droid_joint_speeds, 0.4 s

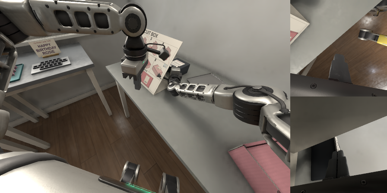R joints 76 2 -117 52 -20 -52 40, 716 -12 79, 99 11 0, 0 0 100, 0. L joints 110 38 -100 112 106 -87 -22, 389 122 166, 0 1 -100, -100 7 0, 0. Torso joints 330. Base. Head 15 48. Camera 117 20 422, 65 17 -74, 25 -97 0

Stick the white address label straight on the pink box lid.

[0.16, 0.12, -0.03, 0.29, 0.13, -0.10, -0.09, 1.00, 0.00, 0.00, 0.00, -0.01, 0.00, 0.00, 0.00, 1.00, -0.002, 0.000, 0.000, 0.000, 0.00, 0.00]
